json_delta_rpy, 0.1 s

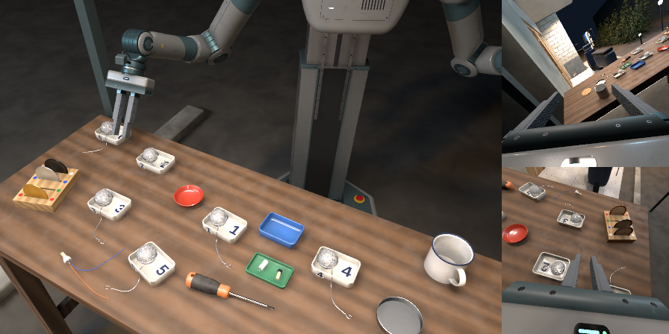R 315 -646 101, 59 -18 -79, -29 -96 1, 24. L 414 418 285, 80 -57 -19, -59 -73 -34, 128. Base. Camera 1244 -219 817, -75 -4 -67, -6 100 0

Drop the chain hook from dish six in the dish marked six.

{"right": {"position": {"x": -4.8, "y": -15.8, "z": -2.9}, "rotation": {"roll": -0.2, "pitch": -0.4, "yaw": -4.1}}}
